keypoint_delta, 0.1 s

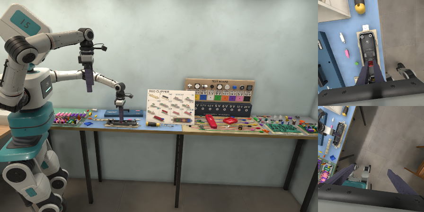R -357 287 1031, 0 100 0, 23 0 -97, 128. L -277 657 1425, 0 100 0, -3 0 -100, 16. Base. Camera 712, 1 35 94, 100 -2 0

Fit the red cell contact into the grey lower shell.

R500500500 L501510501500500515499500483 B500500500
